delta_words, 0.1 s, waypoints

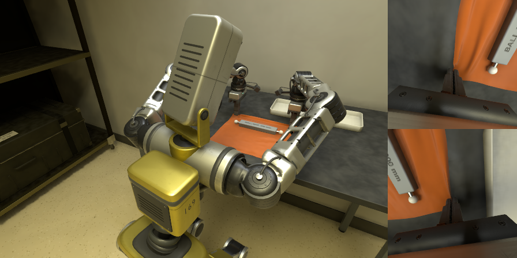R 408 541 854, -2 100 -2, 51 3 86, 2. L 185 541 987, -1 100 -2, -51 -2 -86, 2. Base. Camera 554, -3 54 84, 100 5 0

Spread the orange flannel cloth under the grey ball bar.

R down 3 tipaway 0 close 2 L down 2 tipaway 0 close 2 B500500500
